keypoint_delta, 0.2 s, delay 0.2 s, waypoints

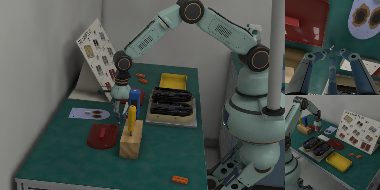R -47 826 1638, 0 100 0, 33 0 94, 17, tips 0 -17 149, 14 8 148, -14 8 148. Base. Camera 871, 3 40 91, 100 -6 0

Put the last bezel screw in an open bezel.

R500501501459499379541500617t500434498i557533498m443533498 B500501500
